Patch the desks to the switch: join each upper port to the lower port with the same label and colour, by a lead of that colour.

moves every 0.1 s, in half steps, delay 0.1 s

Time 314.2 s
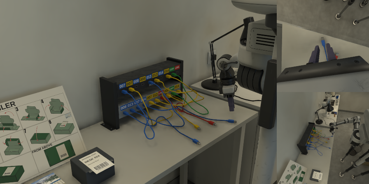C522 R606659568519598493466500406024e663572522

R500532500
R500522500
R500518500
R498512500
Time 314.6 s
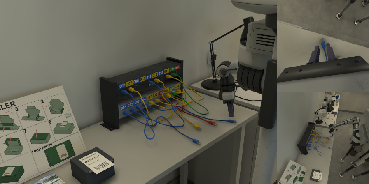C522 R606664568519598493466500406024e663575523

hold
hold
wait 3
R500504500496500501500
R500508500494500501500
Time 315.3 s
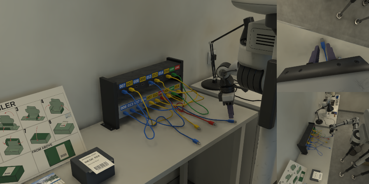C522 R605665568519598493466500406024e662575524

R500516500492500503500e496520503
R500522500492500503500
R500524498494500501500
R500520500
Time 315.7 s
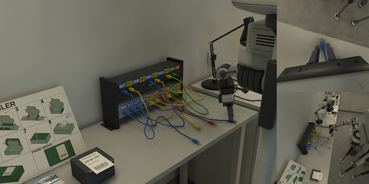C522 R605669568517598488466494406024e662579525

R500514500
R500510500
hold
hold
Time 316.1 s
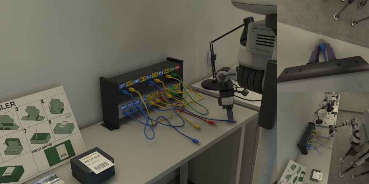C522 R605672568518598487466494406024e661580525

hold
hold
hold
R500500500500500500476
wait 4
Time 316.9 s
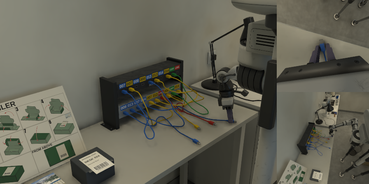C522 R605672568518598487466494406013e661580525

hold
R498490500
R496472501
R490444502
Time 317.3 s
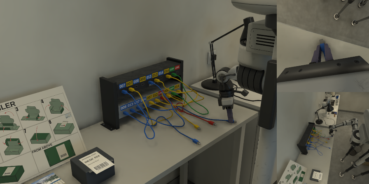C522 R605670568518598487466494406013e661579525

R482418503
R472398505500498500500
R465390506500496500500e489448508
R461398507500482500500e488456510
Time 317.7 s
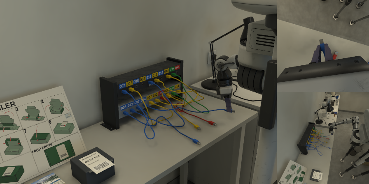C522 R601651569518598488467494406013e660568526

R463416506500460500500e482458513
R465432506502446500500
R467444506502440500500
R467448508500438500500
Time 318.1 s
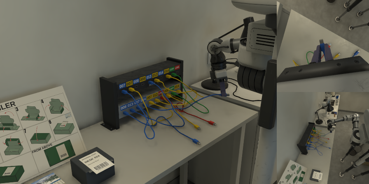C522 R593634571521598495497495400013e656559528

R467452508500438500500
R465452508502440500500
R463454508502440502500
R462456513500438502500
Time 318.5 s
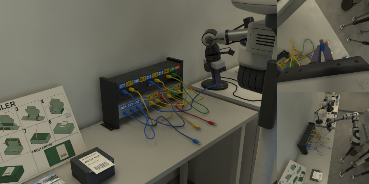C522 R585623572521598506542496409013e653554530

R458462515500438500500
R452470516500438500500
R447480519500438502500
R445488520500438502500
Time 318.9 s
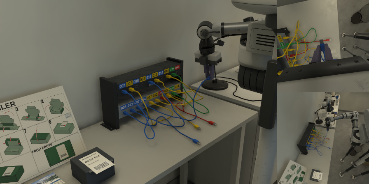C522 R576616576515598514579497438013e649553534

R443494520502438502500
R443500520502438502500
R443504520500438502500
R445506522500438502500
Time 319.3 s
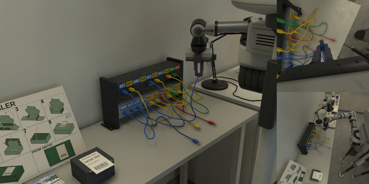C522 R564615580506598520598498480013e644556539

R445510524500438502500
R445514524500438502500
R448516525500438502500
R446520528500438502500
